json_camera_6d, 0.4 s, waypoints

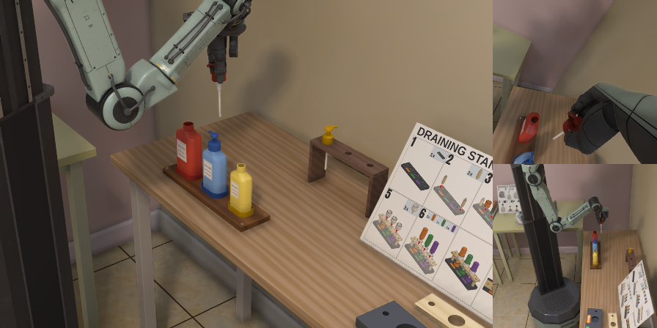R -67 -225 1774, -2 87 49, -12 -49 86, 26, tips 20 32 148, 31 77 150, 7 77 150, -13 51 68. Base. Camera 983, 2 -87 -49
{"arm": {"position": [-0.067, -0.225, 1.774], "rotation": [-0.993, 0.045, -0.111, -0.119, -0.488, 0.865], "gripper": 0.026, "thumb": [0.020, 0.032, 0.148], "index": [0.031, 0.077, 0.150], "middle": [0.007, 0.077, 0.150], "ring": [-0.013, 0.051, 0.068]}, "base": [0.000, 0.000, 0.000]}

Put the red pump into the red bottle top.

{"arm": {"position": [-0.120, -0.227, 1.787], "rotation": [-0.923, 0.173, -0.344, -0.384, -0.454, 0.804], "gripper": 0.012, "thumb": [0.021, 0.057, 0.140], "index": [0.029, 0.065, 0.146], "middle": [0.007, 0.066, 0.146], "ring": [-0.014, 0.052, 0.068]}, "base": [0.000, 0.000, -0.001]}
